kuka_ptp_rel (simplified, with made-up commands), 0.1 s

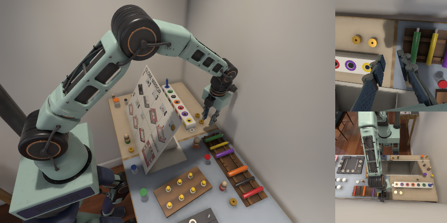R joints 2 45 7 82 2 52 -17, 613 60 105, 2 12 -99, 32 -94 -10, 30. Torso joints 340. Base. Camera 226 -401 714, 26 67 -70, 93 -37 0

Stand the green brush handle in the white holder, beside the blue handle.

PTP_REL {A1 -0.83, A2 0.70, A3 -2.21, A4 -0.72, A5 -0.23, A6 0.21, A7 4.15}
